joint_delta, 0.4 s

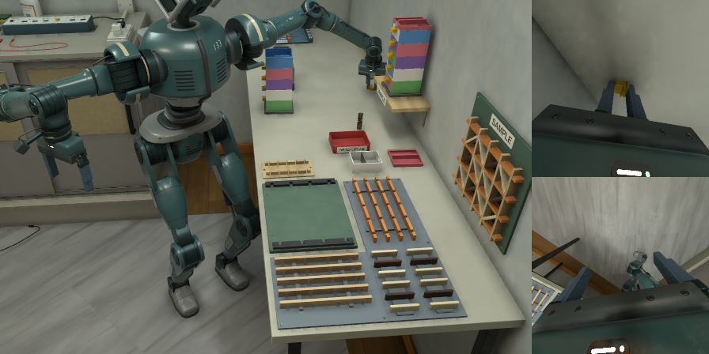R joints 108 91 -86 104 -85 110 -101, 343 -488 246, 0 0 -100, -90 -43 -1, 110. L joints 73 106 -114 57 99 -54 -104, 68 822 16, -17 26 -95, -84 -54 0, 21. Torso joints 365. Base. Camera 1427 -649 960, -67 45 -59, 57 82 -1

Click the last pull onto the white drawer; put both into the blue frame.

L434601597731395478653494 B500500500
